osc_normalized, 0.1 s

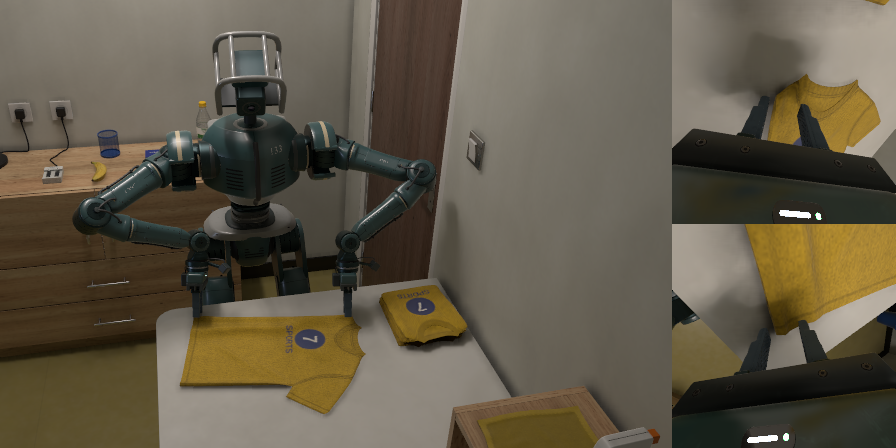R 306 -209 815, 39 -9 -92, 90 -19 40, 39. L 393 223 813, 39 -7 -92, 90 -19 40, 40. Base. Camera 1935 -244 2077, -83 23 -51, 24 97 3

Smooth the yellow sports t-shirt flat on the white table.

[-0.004, 0.004, 0.024, 0.009, 0.047, -0.013, 0.19, -0.002, 0.004, 0.024, 0.005, 0.058, -0.005, 0.20, 0.000, 0.000, 0.000]
